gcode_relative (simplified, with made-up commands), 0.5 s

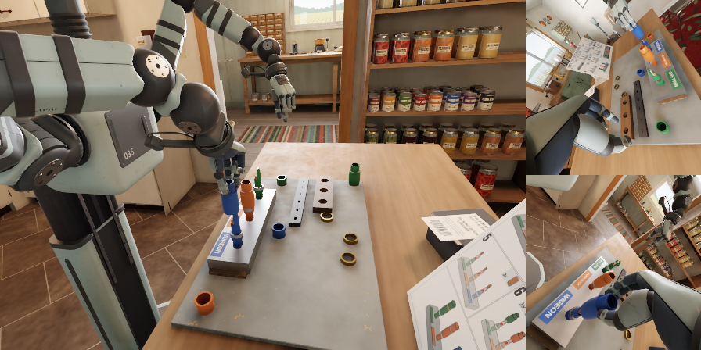R 388 -101 189, 0 -1 -100, 5 100 -1, 19, tips 12 24 104, 20 56 105, 5 55 105, -8 35 48. L 433 277 219, 0 1 -100, -57 82 1, 15, tips 13 -20 105, 12 -59 106, 5 -36 62, -8 -34 56. Base. Camera 582 -566 460, -23 86 -45, 97 22 -8

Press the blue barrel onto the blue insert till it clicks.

T1 G91 G1 X3.1 Y1.1 Z-2.2 A2.9 B0.7 C0.0 S4.4
T2 G91 G1 X0.2 Y-0.1 Z-0.1 A0.0 B0.0 C0.0 S15.1
